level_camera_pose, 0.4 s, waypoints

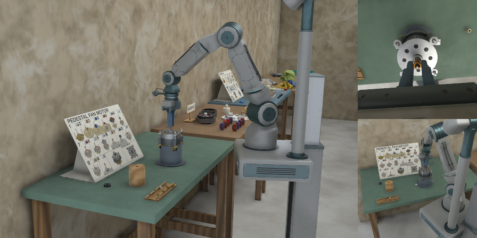R -34 434 1936, -1 100 0, 39 0 92, 15. Base. Camera 1450, 0 21 98, 100 -1 0
R491609734499600500539500592015 B500500500

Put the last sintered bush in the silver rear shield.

R491614734499600500539500592011
